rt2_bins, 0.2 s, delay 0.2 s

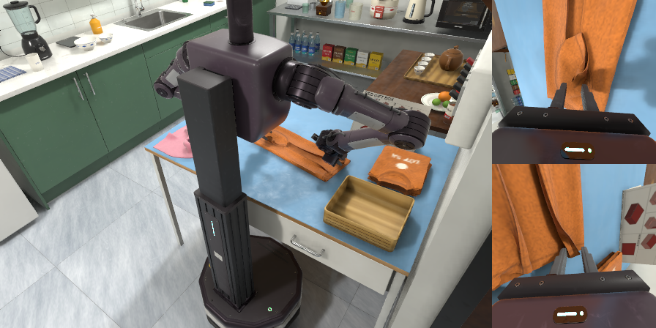R 409 -200 839, 61 -6 -79, 79 -8 61, 28. L 359 166 846, 61 -5 -79, -79 7 -61, 28. Base. Camera -647 -670 1739, 55 54 -63, 66 -74 -6

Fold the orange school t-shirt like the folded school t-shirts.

0 120 129 138 128 128 128 189 120 129 138 128 128 128 189 128 128 128
